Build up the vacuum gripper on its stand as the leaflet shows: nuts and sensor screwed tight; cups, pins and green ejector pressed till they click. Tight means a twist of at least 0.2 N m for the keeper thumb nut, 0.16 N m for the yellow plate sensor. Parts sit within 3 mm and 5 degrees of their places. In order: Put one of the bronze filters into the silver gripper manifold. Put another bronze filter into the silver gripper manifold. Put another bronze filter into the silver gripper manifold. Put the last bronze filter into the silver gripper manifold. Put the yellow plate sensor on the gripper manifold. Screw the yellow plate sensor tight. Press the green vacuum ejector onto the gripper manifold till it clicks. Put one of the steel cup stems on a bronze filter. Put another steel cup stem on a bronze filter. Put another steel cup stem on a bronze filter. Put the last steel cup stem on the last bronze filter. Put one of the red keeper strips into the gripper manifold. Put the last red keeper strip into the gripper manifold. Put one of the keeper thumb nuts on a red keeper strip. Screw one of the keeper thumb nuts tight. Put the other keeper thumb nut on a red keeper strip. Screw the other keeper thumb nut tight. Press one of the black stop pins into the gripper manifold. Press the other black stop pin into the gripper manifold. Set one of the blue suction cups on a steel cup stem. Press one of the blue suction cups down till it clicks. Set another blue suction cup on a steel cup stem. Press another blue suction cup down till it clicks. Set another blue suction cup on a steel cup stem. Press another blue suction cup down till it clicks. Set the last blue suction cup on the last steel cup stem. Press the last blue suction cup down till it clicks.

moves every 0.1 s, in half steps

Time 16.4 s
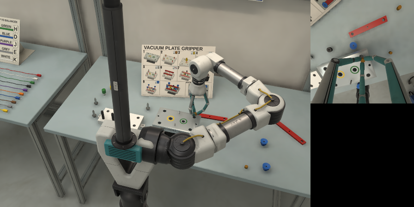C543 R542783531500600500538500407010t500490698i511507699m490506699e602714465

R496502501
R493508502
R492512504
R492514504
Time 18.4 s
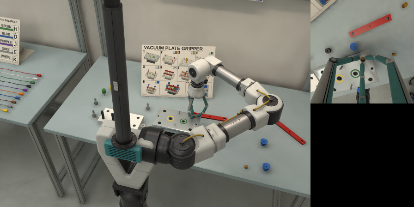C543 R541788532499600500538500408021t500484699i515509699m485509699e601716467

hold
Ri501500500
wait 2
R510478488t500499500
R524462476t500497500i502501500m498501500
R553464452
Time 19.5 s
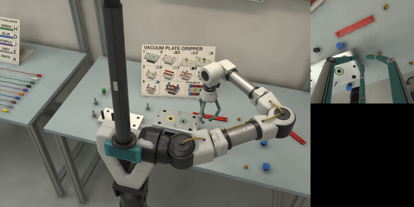C543 R556786520500600501538500407028t500480699i518510699m482510699e608717448

R591574417e521536374
R567582439
R542580461
R519558479
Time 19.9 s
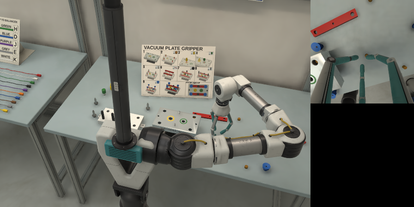C543 R569798509500600500538500407028t500480699i518510699m482510699e611722432

R507534492
hold
hold
hold
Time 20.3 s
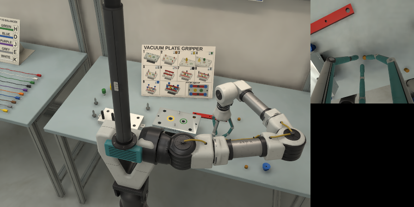C543 R570803508500600500538500407028t500480699i518510699m482510699e611724430

hold
hold
R503502490500502500500
R509510486
R509528486
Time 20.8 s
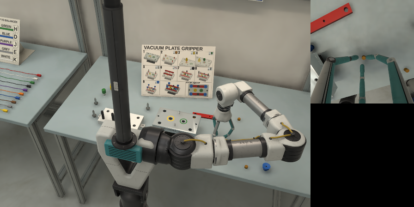C543 R571804507500600500537500407028t500480699i518510699m482510699e611724429

R506542489t500501500i498499500m502499500
R502538494498498499500t500503500i496498500m504498500
R499524497
Rt500503500i496498500m504498500
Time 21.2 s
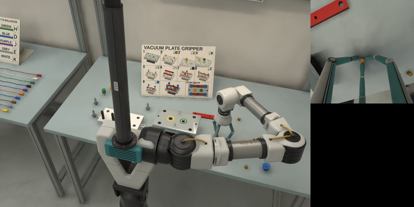C543 R571809506500600499538499407021t500482699i514508699m486508699e611725428

R498502499500502500500t500503500i496498500m504498500
Rt500503500i496498500m504498500
R498498499t500503500i496498500m504498500
Rt500503500i496498500m504498500
Rt500501500i498499499m502498499
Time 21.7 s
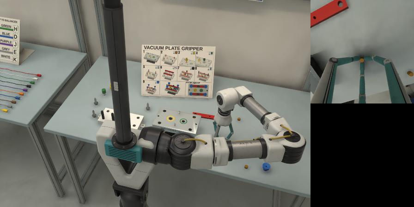C543 R572809506500600499537499407013t500486699i510506700m489506700e611726428

Rt500505498i491495496m509495496
Rt500511496i485491493m515491493
R496494499t500513495i484490493m517490493
R492476500t500512496i484491493
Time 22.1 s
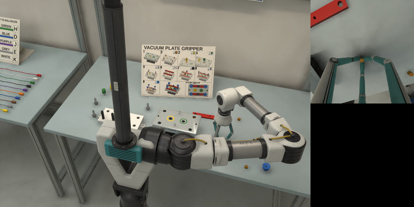C543 R572809506500600499537499407010t500487698i509505699m490506699e611726428

R485454500
R463430503
R440414504
R418408508e495470549
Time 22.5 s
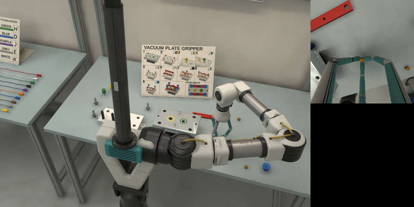C543 R568801507500600500537500407010t500487698i509505699m491506699e611724430

R401410509
R392414510
R386420510
R382430509
